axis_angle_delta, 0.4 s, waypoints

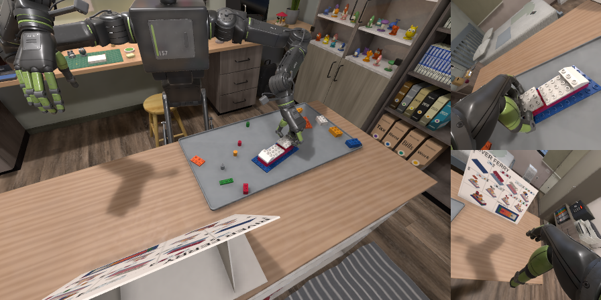R 485 -261 1116, 0 0 -100, 100 0 0, 96, tips 15 -12 123, 21 106 124, 4 106 125, -13 107 122, -28 104 102. L 469 395 845, 2 -5 -100, -87 -50 1, 26, tips 16 -19 107, 16 -75 108, 6 -45 64, -10 -43 56, -22 -41 51. Base. Camera 1009 51 1390, -69 13 -71, 17 99 1

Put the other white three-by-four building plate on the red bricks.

right position: 0.0 0.0 0.0; rotation: 1.00 0.01 0.01 0.1
left position: 0.0 0.0 -0.5; rotation: 0.48 -0.46 0.75 0.7; gripper: 1.1; thumb: 0.0 -1.2 -0.3; index: 0.2 1.1 -0.4; middle: 0.0 0.0 0.1; ring: 0.0 0.0 0.0; little: 0.0 0.0 0.0
base: 0.0 0.0 0.0
